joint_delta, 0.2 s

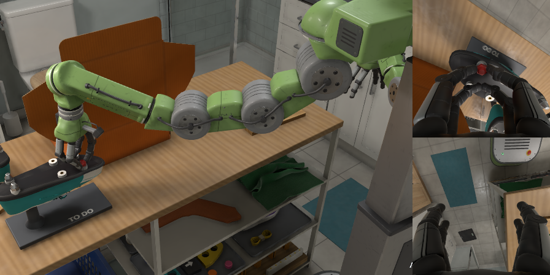R joints 24 -30 85 61 114 155 0, 415 -343 113, 0 0 -100, 0 100 0, 126, tips 18 -74 147, 18 74 147, -18 74 147, -18 -74 147. L joints 60 51 17 46 125 143 9, 389 723 186, 6 4 -100, -57 82 0, 13, tips 19 15 146, 18 -14 146, -18 -5 143, -18 7 143. Torso joints 744. Base. Camera -639 887 982, 71 -38 -59, -47 -88 1

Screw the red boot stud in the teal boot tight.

R499501499499500500501500 L499488549447519497205487t499491496i500512495m500504498r500495498 B500500500
